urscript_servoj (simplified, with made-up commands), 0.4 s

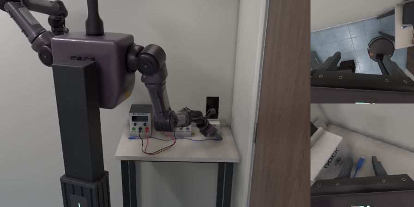R joints 13 6 -2 62 32 -37 18, 596 -405 27, 50 -50 -71, -70 -72 1, 49. L joints 4 138 -4 116 -66 43 122, 374 414 452, 0 0 -100, 0 -100 0, 110. Torso joints 867. Base. Camera -1119 -699 874, 87 34 -35, 35 -94 -1
right: servoj([0.2240, 0.0983, -0.0293, 1.0878, 0.5598, -0.6389, 0.3132])
right: rq_move(142)
left: servoj([0.0783, 2.4054, -0.0760, 2.0245, -1.1492, 0.7426, 2.1232])
left: rq_move(0)
set_torso([0.867])
set_base([0.000, 0.000, 0.0000])

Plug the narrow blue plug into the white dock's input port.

right: servoj([0.2452, 0.0974, -0.0204, 1.0248, 0.5370, -0.6011, 0.3348])
set_base([0.000, 0.000, -0.0001])
